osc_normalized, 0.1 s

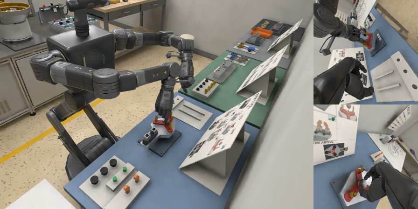R 512 30 966, 0 0 -100, 44 -90 0, 15, tips 15 26 124, 15 67 125, 6 45 62, -10 42 56, -22 42 50. L 489 264 1004, 41 11 -91, -26 97 0, 29, tips 15 -16 125, 15 -77 125, 7 -43 74, -10 -40 66, -22 -39 59. Base. Camera 847 -593 1613, -42 66 -63, 81 58 7

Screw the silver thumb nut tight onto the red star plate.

[-0.001, -0.005, -0.002, -0.008, 0.001, 0.318, 0.59, 0.000, 0.000, 0.000, 0.000, 0.013, 0.000, 0.000, 0.000, 0.000, 0.000, 0.000, 0.000, 0.000, 0.000, 0.000, 0.000, 0.000, 0.000, 0.000, 0.000, 0.000, 0.38, 0.000, 0.000, 0.000, 0.000, 0.000, 0.000, 0.000, 0.000, 0.000, 0.000, 0.000, 0.000, 0.000, 0.000, 0.000, 0.000, 0.000, 0.000]
